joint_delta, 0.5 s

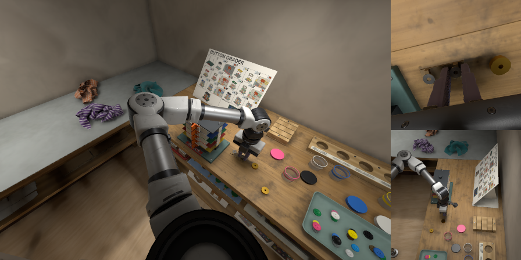R joints -39 97 101 117 88 77 -44, 653 -134 19, 0 0 -100, -55 -84 0, 17. Torso joints 602. Base. Head 10 47. Camera 248 13 593, 67 11 -73, 17 -99 0

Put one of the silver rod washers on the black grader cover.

R452545434514432537536495 E501500
